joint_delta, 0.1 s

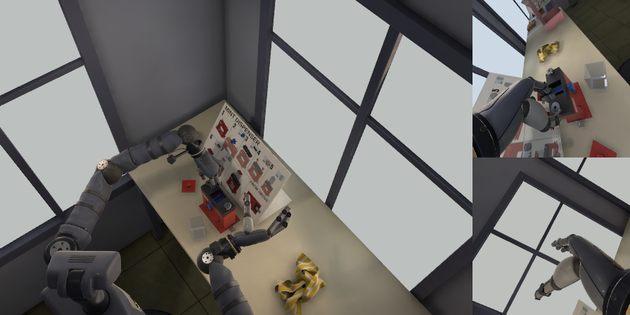R joints 139 51 -106 126 -152 85 7, 545 -203 553, 89 39 23, 40 -92 0, 96, tips 15 -12 123, 21 106 124, 4 106 125, -13 107 122, -28 104 102. L joints 88 30 -71 61 110 -84 -56, 625 133 183, 0 0 -100, -2 100 0, 34, tips 15 -22 124, 23 -71 125, 6 -72 125, -9 -40 66, -22 -40 59. Torso joints 666. Base. Camera 68 -523 1686, 40 36 -84, 67 -74 0

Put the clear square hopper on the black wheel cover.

R500498500500501501500500 L506527512553505517585507t500504500i500496500m500496500r500500500l500500500 B500500500
